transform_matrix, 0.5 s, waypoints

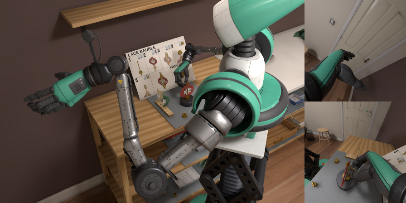R 355 -452 922, -33 38 -87, 64 76 9, 3, tips 15 37 124, 24 55 125, 6 55 125, -10 43 56, -22 42 51. L 479 411 1441, 95 -9 -31, -6 -99 10, 96, tips 15 12 123, 21 -106 124, 4 -106 125, -13 -107 122, -28 -104 102. Base. Camera -84 892 1875, 35 -72 -60, -92 -39 -6
right matrix: -0.693 0.642 -0.329 0.355 0.527 0.762 0.377 -0.452 0.492 0.088 -0.866 0.922; gripper: 0.003; thumb: 0.015 0.037 0.124; index: 0.024 0.055 0.125; middle: 0.006 0.055 0.125; ring: -0.010 0.043 0.056; little: -0.022 0.042 0.051
left matrix: 0.320 -0.062 0.945 0.479 0.076 -0.993 -0.090 0.411 0.944 0.100 -0.314 1.441; gripper: 0.096; thumb: 0.015 0.012 0.123; index: 0.021 -0.106 0.124; middle: 0.004 -0.106 0.125; ring: -0.013 -0.107 0.122; little: -0.028 -0.104 0.102
base: 0.000 0.000 0.000

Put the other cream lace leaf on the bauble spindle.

right matrix: -0.693 0.642 -0.329 0.355 0.527 0.762 0.377 -0.452 0.492 0.087 -0.866 0.922; gripper: 0.013; thumb: 0.015 0.033 0.124; index: 0.024 0.061 0.125; middle: 0.006 0.061 0.125; ring: -0.010 0.039 0.064; little: -0.021 0.039 0.057
